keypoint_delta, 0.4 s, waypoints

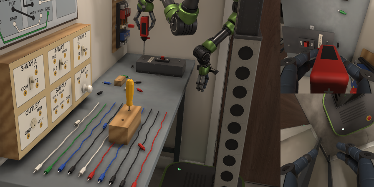R 396 742 1947, 0 100 0, -54 0 -84, 40, tips 0 -29 145, 12 28 147, -12 28 147. L 39 394 1927, 1 100 -1, -98 1 22, 35, tips 0 27 145, 12 -25 146, -12 -25 146. Base. Camera 1492, 1 38 93, 100 -4 0

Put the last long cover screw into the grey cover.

R500500499497499497502499504t500501500i500500500m500499500 L499504504520501498490499501t500466485i500530487m500530487 B500500500
